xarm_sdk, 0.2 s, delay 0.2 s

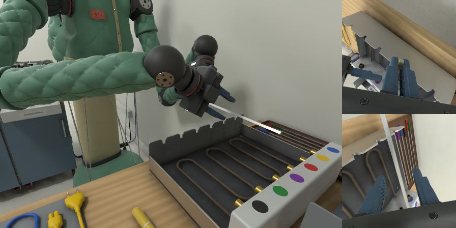R 884 -45 148, 28 79 -54, 8 55 83, 43. L 768 3 129, 42 -53 -74, 13 84 -53, 5. Camera 1136 -481 326, -67 63 -38, 68 73 2
right.set_servo_cartesian([884.0, -45.0, 148.5, 123.1, 5.2, 163.8])
right.set_gripper_position(332)
left.set_servo_cartesian([767.7, 2.6, 129.5, -144.5, 24.8, -171.9])
left.set_gripper_position(39)

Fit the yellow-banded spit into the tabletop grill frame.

right.set_servo_cartesian([934.4, -40.6, 137.1, 131.0, 14.8, 155.9])
right.set_gripper_position(850)
left.set_servo_cartesian([791.3, 22.4, 94.2, -145.7, 23.3, -172.4])
left.set_gripper_position(0)
